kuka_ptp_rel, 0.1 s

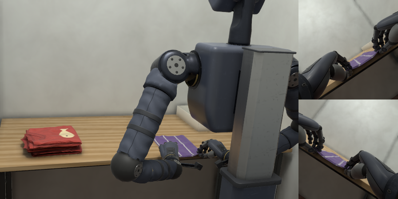R joints 21 41 -103 111 -80 -79 117, 342 -68 8, 74 27 -62, 61 12 78, 1, tips 15 41 125, 21 57 126, 4 57 126, -13 52 121, -28 52 109. L joints -24 30 -45 111 -110 -38 121, 343 71 7, 74 -27 -62, -61 13 -78, 2, tips 15 -41 123, 21 -57 125, 4 -59 125, -12 -55 122, -28 -55 109. Torso joints 709. Base. Camera -979 650 610, 92 -32 -24, -31 -95 7

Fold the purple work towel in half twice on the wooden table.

R: GRIP(0.0)
R: SET_ring({ring_x 0.0, ring_y -1.6, ring_z 0.0})
L: GRIP(0.0)
L: SET_thumb({thumb_x 0.6, thumb_y -2.2, thumb_z -1.1})
L: SET_middle({middle_x 0.0, middle_y 1.3, middle_z -0.8})
